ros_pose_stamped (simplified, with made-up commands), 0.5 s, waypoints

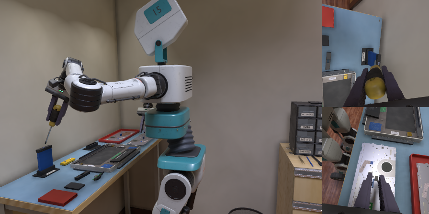R 317 -324 69, 2 54 -84, 100 -2 1, 16. L 462 323 267, 50 -5 -87, 85 22 48, 33. Base. Camera -277 1112 449, 30 -94 -14, -95 -30 -2
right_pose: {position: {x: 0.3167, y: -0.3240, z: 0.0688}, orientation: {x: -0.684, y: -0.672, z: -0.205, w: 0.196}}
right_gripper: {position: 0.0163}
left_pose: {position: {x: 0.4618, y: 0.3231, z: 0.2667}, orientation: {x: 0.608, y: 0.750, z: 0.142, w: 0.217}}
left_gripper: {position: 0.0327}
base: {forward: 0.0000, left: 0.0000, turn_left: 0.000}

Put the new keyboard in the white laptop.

right_pose: {position: {x: 0.3144, y: -0.3230, z: 0.0291}, orientation: {x: -0.686, y: -0.669, z: -0.206, w: 0.199}}
left_pose: {position: {x: 0.4621, y: 0.3225, z: 0.2670}, orientation: {x: 0.608, y: 0.750, z: 0.142, w: 0.217}}
left_gripper: {position: 0.0229}
base: {forward: -0.0001, left: 0.0001, turn_left: 0.000}
